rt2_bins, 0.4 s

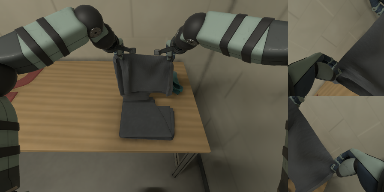R 649 -109 348, 18 0 -98, 98 6 18, 0, tips 16 38 102, 15 51 105, 4 49 105, -11 45 102. L 650 100 355, 20 -1 -98, -98 5 -20, 1, tips 16 -36 103, 18 -52 106, 3 -48 105, -11 -44 103. Base. Head 0 49. Camera 134 0 690, 66 0 -75, 0 -100 0

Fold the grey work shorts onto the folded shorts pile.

0 155 127 126 130 116 126 255 128 128 128 128 128 128 128 128 128 128 128 128 156 127 126 128 116 128 255 128 128 128 128 128 128 128 128 128 128 128 128 128 128 128 128 128
